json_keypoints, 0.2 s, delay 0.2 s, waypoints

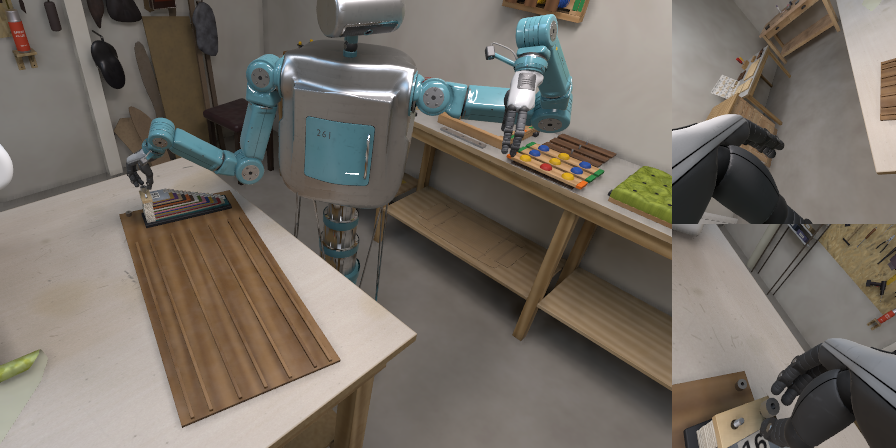R 215 -600 138, -1 0 -100, -24 -97 0, 26, tips 15 26 124, 24 67 125, 6 66 125. L 315 411 510, 0 0 -100, -100 0 0, 96, tips 15 12 123, 21 -106 124, 4 -106 125. Base. Camera 1312 241 937, -79 -15 -59, -23 97 5
{"right": {"points": [216.1, -600.3, 257.7, 220.8, -577.9, 137.7, 209.9, -622.3, 137.7], "thumb": [14.5, 26.0, 124.2], "index": [23.8, 67.1, 125.2], "middle": [5.9, 66.3, 125.5]}, "left": {"points": [314.8, 411.6, 630.2, 256.7, 411.1, 510.3, 372.7, 411.2, 510.2], "thumb": [15.1, 12.0, 123.1], "index": [21.2, -105.7, 124.2], "middle": [4.1, -106.2, 125.3]}, "base": [0.0, 0.0, 0.000]}

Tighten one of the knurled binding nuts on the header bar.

{"right": {"points": [216.0, -600.0, 257.2, 203.1, -581.1, 137.2, 229.5, -618.4, 137.2], "thumb": [14.7, 25.9, 124.2], "index": [23.8, 67.2, 125.2], "middle": [6.9, 67.4, 125.5]}, "left": {"points": [314.5, 411.2, 629.9, 256.5, 411.2, 509.9, 372.5, 411.2, 509.9]}, "base": [0.2, 0.3, 0.000]}
